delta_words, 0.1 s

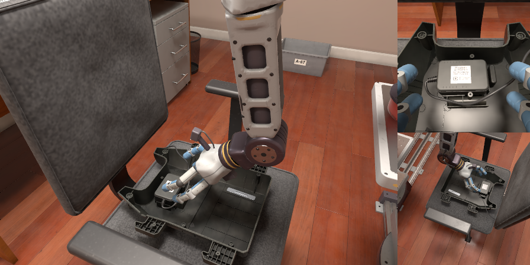R -42 521 495, -68 68 28, 38 -1 92, 98, tips 18 -57 146, 18 57 146, -18 58 146, -18 -57 147. Base. Camera 1085, 0 61 79, 100 1 0

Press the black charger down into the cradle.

R left 5 down 1 near 1 tipnear 1 ccw 1 open 1t500500500i500500500m500500500r500499500
